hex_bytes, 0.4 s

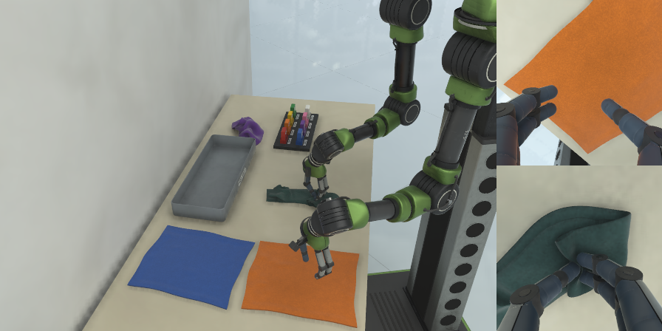R 209 1052 1373, 9 99 -8, 72 -12 -68, 0, tips 0 -8 146, 12 6 147, -12 6 147. L 144 963 936, 0 100 0, -51 0 86, 52, tips 0 35 145, 12 -34 147, -12 -34 147. Base. Camera 1080, -2 55 83, 100 4 0

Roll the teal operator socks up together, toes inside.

7FA8656F562980185EFFF800800800800800800800800800800800800800800800972800800800800800800800800800800800800
